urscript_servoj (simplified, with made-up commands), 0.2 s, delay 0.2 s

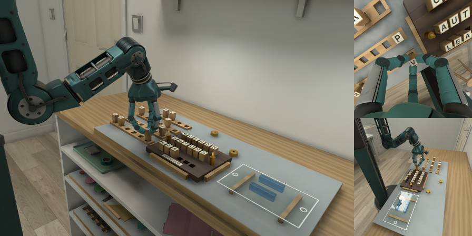R joints 51 2 119 19 -90 137, 307 -265 70, -10 -14 -98, -99 11 9, 17, tips 0 -18 152, 14 8 151, -14 8 152. Torso joints 752. Base. Camera -396 -437 402, 92 11 -37, 14 -99 6
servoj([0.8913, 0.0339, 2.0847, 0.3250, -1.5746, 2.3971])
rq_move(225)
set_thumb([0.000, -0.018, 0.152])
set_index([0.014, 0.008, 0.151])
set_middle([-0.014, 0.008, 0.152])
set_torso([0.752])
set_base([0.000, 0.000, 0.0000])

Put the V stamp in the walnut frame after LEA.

servoj([1.0346, 0.1326, 2.1733, 0.4181, -1.7873, 2.3643])
rq_move(251)
set_thumb([0.000, -0.011, 0.149])
set_index([0.008, 0.003, 0.149])
set_middle([-0.007, 0.003, 0.149])
set_base([0.000, 0.000, -0.0002])
